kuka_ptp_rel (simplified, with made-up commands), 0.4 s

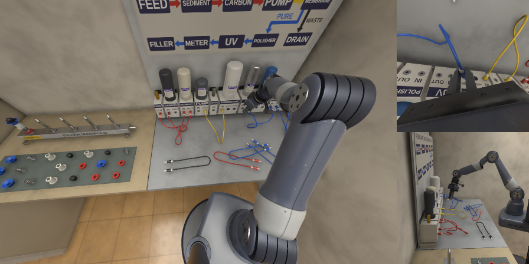R joints -9 43 70 18 56 -58, 614 144 135, 16 28 -95, -85 52 1, 13. Torso joints 503. Base. Head 23 54. Camera 9 182 678, 54 23 -81, 39 -92 0

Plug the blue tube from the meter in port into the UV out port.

PTP_REL {A1 2.51, A2 3.25, A3 3.24, A4 2.21, A5 -18.71, A6 18.42}
GRIP(0.1)
